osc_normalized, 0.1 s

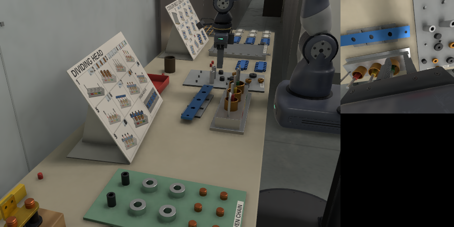R 392 35 141, -1 1 -100, 9 -100 -1, 35. Base. Camera 229 1251 551, 25 -85 -46, -96 -28 -1

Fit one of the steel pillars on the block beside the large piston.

[0.050, -0.131, -0.024, 0.007, 0.001, -0.073, 0.37, 0.000, 0.000, 0.000]
